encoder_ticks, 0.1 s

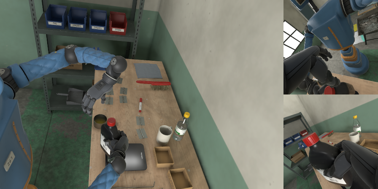R joints 62 13 -61 75 97 -45 25, 523 119 173, -47 72 -50, 84 54 -1, 50, tips 16 12 124, 27 79 124, 6 79 124, -15 79 121. L joints 107 35 -83 82 137 -105 -83, 434 167 343, 1 0 -100, 80 61 0, 75, tips 17 -1 123, 28 -92 125, 6 -93 124, -17 -92 122. Torso joints 418. Camera 441 -541 1028, 21 74 -64, 98 -13 17
2751,2198,1353,2899,3147,1532,2329,50,16,12,124,27,79,124,6,79,124,-15,79,121,3262,2446,1107,2983,3609,855,1103,75,17,-1,123,28,-92,125,6,-93,124,-17,-92,122,418

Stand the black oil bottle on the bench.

2764,2149,1308,2885,3023,1630,2483,35,23,58,109,27,56,119,5,64,120,-18,73,120,3260,2530,1126,3063,3626,839,1120,75,17,-1,123,28,-92,125,6,-92,124,-16,-92,121,418
